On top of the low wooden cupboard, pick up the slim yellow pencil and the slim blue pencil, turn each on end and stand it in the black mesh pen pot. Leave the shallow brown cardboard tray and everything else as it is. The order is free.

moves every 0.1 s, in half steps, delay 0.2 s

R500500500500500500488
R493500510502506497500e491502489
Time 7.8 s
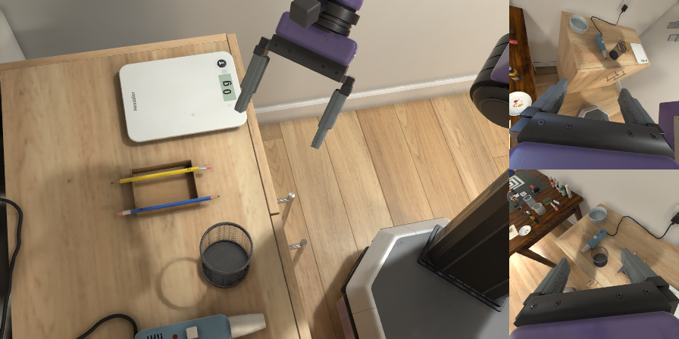C564 R517658339465565432410497544094e592575335 L594659228432564537522470593094e706595233

R480502525506514492489e473508472
R469520542510524485500e442518447
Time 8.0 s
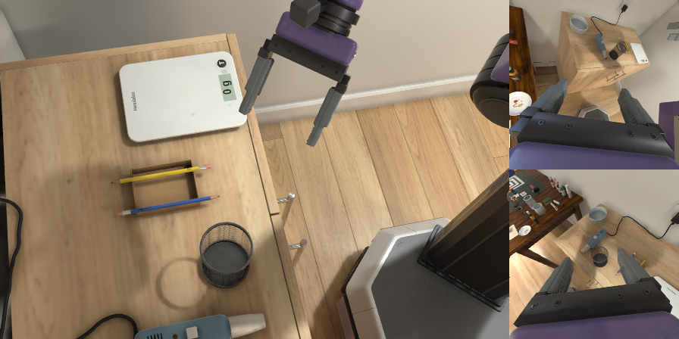C564 R517658339465565433410497544082e592575335 L594659228432564537522470593094e706595233

R461550553513532482489e405534430
R460584558514538480500e384544432
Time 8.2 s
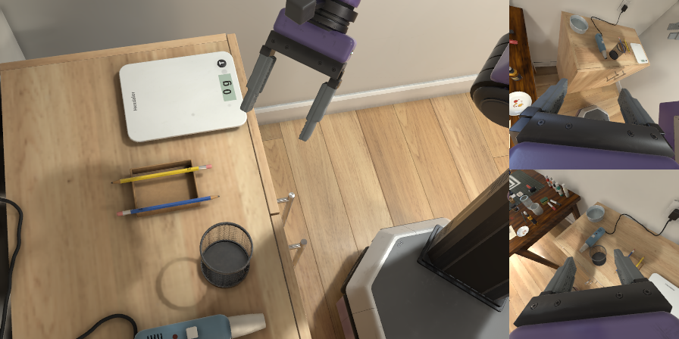C564 R515658342463567436413499549071e589576332 L594659228432564537522470593094e706595233

R460608558515540481488e382546453
R466622552515542481500e392546474
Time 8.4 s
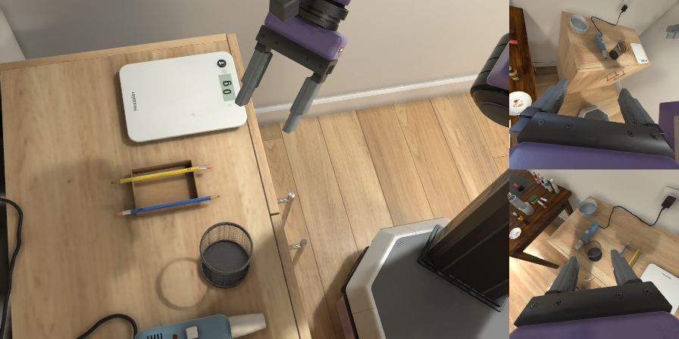C564 R511666348460573444420503560048e579579326 L594659228432564537522470593094e706595233

R471630548514542483489e401546485
R476632542515544486500e408550490
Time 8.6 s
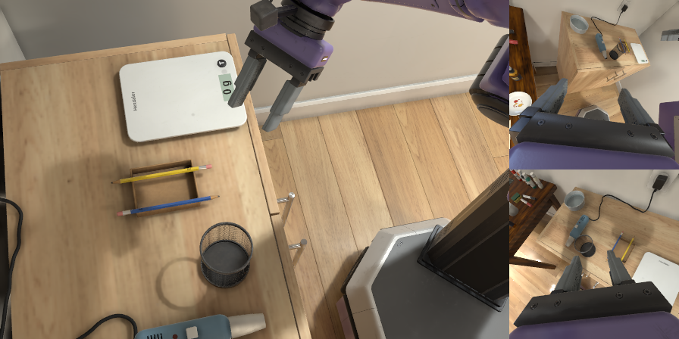C564 R508674351459576450426504567048e570583323 L594659228432564537522470593094e706595233

R475634536515544486493e412554490
R475634529515546486500e416558491
